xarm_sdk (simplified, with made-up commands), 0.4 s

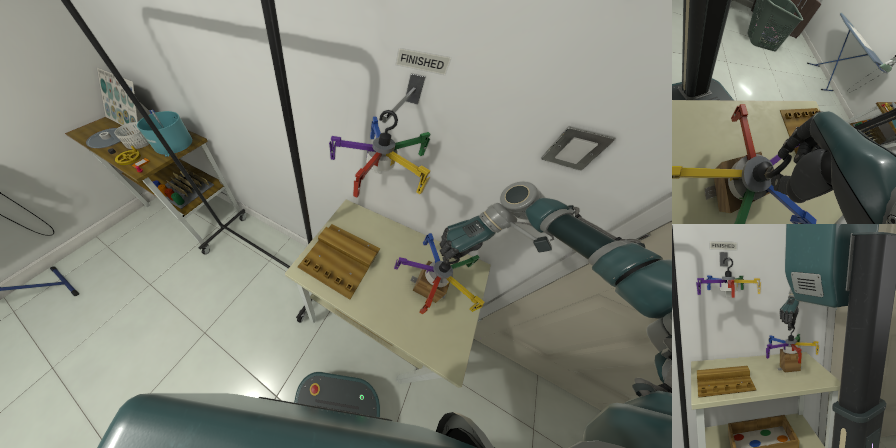R 477 -285 214, -2 -1 -100, -36 93 0, 10, tips 12 29 125, 16 64 126, 6 44 75, -10 41 66, -22 39 60. Base. Camera 127 4 789, 60 8 -80, 13 -99 0
arm.set_servo_cartesian([476.7, -284.5, 213.8, -179.9, -1.3, -158.8])
arm.set_gripper_position(89)
arm.move_thumb(11.5, 28.7, 124.5)
arm.move_index(15.7, 63.9, 125.8)
arm.move_middle(6.3, 43.6, 74.5)
arm.move_ring(-9.6, 40.5, 66.3)
arm.move_little(-21.6, 39.0, 60.0)
base.move(0.0, 0.0, 0.0)

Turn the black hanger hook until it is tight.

arm.set_servo_cartesian([477.7, -283.4, 214.1, -179.8, -0.8, -174.4])
arm.set_gripper_position(67)
arm.move_thumb(17.1, 31.0, 124.0)
arm.move_index(15.1, 63.4, 125.5)
arm.move_middle(6.4, 43.9, 74.5)
arm.move_ring(-9.6, 40.5, 66.4)
arm.move_little(-21.2, 39.1, 59.4)
base.move(0.0, 0.1, 0.0)
